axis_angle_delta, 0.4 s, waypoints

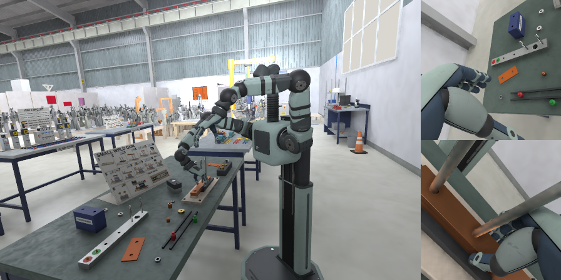R 463 -103 43, -6 -3 -100, -79 61 3, 28, tips 13 18 105, 19 59 105, 2 58 106, -11 58 102. L 522 194 340, 0 0 -100, -100 0 0, 81, tips 13 10 103, 18 -89 104, 3 -89 105, -11 -90 102. Base. Camera 822 1005 518, -35 -92 -19, -93 37 -6

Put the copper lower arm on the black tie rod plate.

right position: 0.0 0.0 0.1; rotation: -0.79 0.25 -0.56 0.2; gripper: 3.0; thumb: 0.0 0.0 0.0; index: 0.0 0.2 0.0; middle: 0.0 0.3 0.0; ring: 0.0 0.2 0.0
left position: 0.0 0.0 0.0; rotation: 0.94 0.35 0.02 0.1
base: 0.0 0.0 0.0
